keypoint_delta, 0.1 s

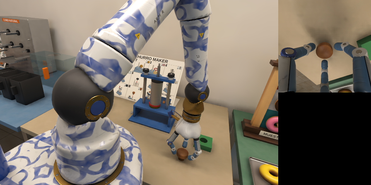R 193 469 474, 0 100 0, 100 0 10, 52, tips 0 -33 147, 30 17 146, -29 17 147. Base. Camera 511, 2 44 90, 100 -5 0

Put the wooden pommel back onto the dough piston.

R500507500508501501492500499t500505500i496498500m504498500 B500500500
